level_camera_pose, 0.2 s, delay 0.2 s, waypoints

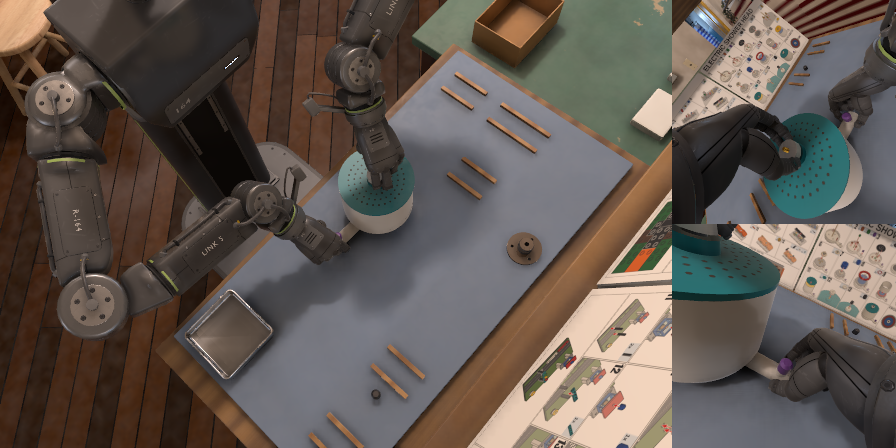R -104 1026 376, 24 94 25, 72 0 -69, 9, tips 13 25 104, 13 55 105, 6 37 53, -9 36 47, -18 35 42. L -28 904 449, 0 100 1, -38 -1 93, 21, tips 14 -21 104, 20 -55 105, 5 -55 105, -8 -34 51, -18 -33 46. Base. Camera 1904, -10 92 37, 99 11 0
R474756344524594525572500431009t500500500i500500500m500500500r500500500l500500500 L493726362500600501462499593021t500500500i500500500m500500500r500500500l500500500 B500500500

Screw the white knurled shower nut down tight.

R474756344523594525573500432000t501514495i502486496l501499501 L493726362500600500531500595007t501475491i499510497m500511495r500500498l500499498 B500501500
